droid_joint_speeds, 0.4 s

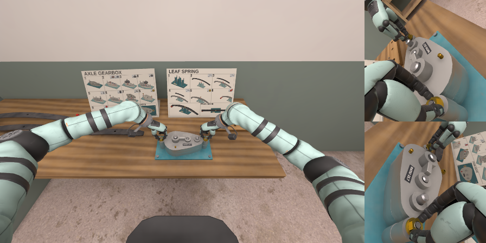R joints 48 44 -41 97 98 -78 -4, 490 -115 90, 0 -1 -100, 31 95 -1, 4, tips 11 26 104, 13 50 105, 5 37 56. L joints 64 51 -66 93 114 -61 -23, 487 102 90, 0 0 -100, -12 99 0, 4, tips 17 -28 104, 14 -51 105, 6 -37 54. Torso joints 281. Base. Head 0 41. Camera 123 -1 590, 69 0 -73, 0 -100 0

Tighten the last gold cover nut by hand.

[-0.18, -0.19, -0.06, 0.62, -1.52, -0.76, 3.11, 1.00, 0.000, 0.000, 0.000, 0.000, 0.000, 0.000, 0.000, 0.003, -0.007, 0.29, -0.59, 0.00, -1.03, 1.20, -1.72, -1.54, 1.00, -0.008, -0.004, -0.002, 0.000, 0.006, -0.003, 0.000, -0.002, -0.003, -0.001, 0.000, 0.000, 0.000, 0.00, 0.00]
